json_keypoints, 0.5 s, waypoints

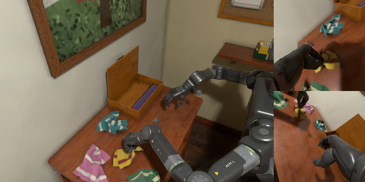R 469 -39 133, 7 5 -100, 81 57 8, 54, tips 15 13 124, 21 81 125, 4 82 125, -12 82 122, -28 84 109. L 562 325 81, 0 0 -100, -100 0 0, 0, tips 16 -39 125, 23 -51 126, 5 -49 125, -12 -47 122, -28 -49 109. Camera 237 894 982, 37 -69 -62, -88 -47 0
{"right": {"points": [460.8, -44.3, 252.9, 439.3, -60.0, 130.2, 499.4, -17.7, 136.5], "thumb": [14.6, 12.7, 124.1], "index": [21.3, 81.4, 125.5], "middle": [3.7, 81.6, 125.1], "ring": [-12.1, 81.8, 121.9], "little": [-27.5, 83.7, 109.3]}, "left": {"points": [561.2, 324.8, 200.6, 551.5, 324.9, 80.6, 571.5, 324.8, 80.6], "thumb": [15.9, -39.3, 125.2], "index": [23.4, -51.0, 125.9], "middle": [4.8, -49.4, 125.0], "ring": [-12.4, -47.0, 121.6], "little": [-27.9, -48.6, 109.1]}}

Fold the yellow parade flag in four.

{"right": {"points": [460.6, -44.6, 252.7, 439.1, -60.4, 130.0, 499.2, -18.1, 136.3], "thumb": [14.7, 12.4, 124.1], "index": [21.3, 81.6, 125.5], "middle": [3.7, 81.7, 125.1], "ring": [-12.1, 82.0, 121.9], "little": [-27.5, 83.9, 109.3]}, "left": {"points": [559.8, 294.5, 260.4, 550.5, 294.5, 140.3, 570.9, 294.3, 140.5], "thumb": [17.5, -64.1, 115.1], "index": [19.6, -36.1, 120.0], "middle": [4.5, -44.4, 122.7], "ring": [-12.4, -47.0, 121.7], "little": [-27.8, -48.6, 109.1]}}
